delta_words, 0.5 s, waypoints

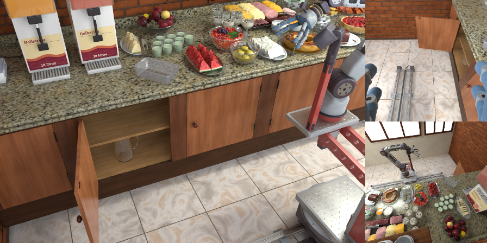R 464 618 1405, -76 58 -30, -38 -1 93, 126, tips 18 -74 147, 18 74 147, -18 74 147, -18 -74 147. Base. Camera 1883, 0 62 79, 100 1 0

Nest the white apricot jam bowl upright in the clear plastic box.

R away 1 B497362502
